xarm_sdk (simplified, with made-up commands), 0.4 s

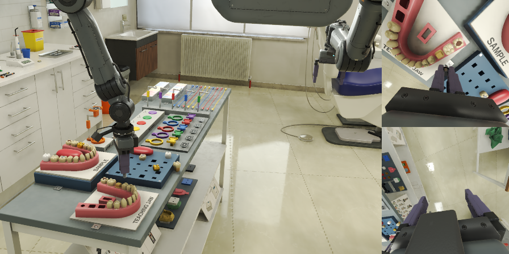R 605 -213 305, 0 0 -100, 0 -100 0, 94. L 25 449 87, 0 0 -100, 82 57 0, 13. Base. Camera -1032 -28 690, 91 22 -37, 24 -97 3
right.set_servo_cartesian([605.4, -212.7, 304.9, -180.0, 0.0, 0.0])
right.set_gripper_position(850)
left.set_servo_cartesian([24.9, 449.0, 86.9, 179.9, -0.2, 124.6])
left.set_gripper_position(115)
base.move(0.0, 0.0, 0.0)

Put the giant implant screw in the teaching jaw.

right.set_servo_cartesian([605.2, -212.7, 304.8, -180.0, 0.0, 0.0])
left.set_servo_cartesian([-66.8, 484.9, 90.5, 179.9, -0.1, 95.5])
left.set_gripper_position(85)
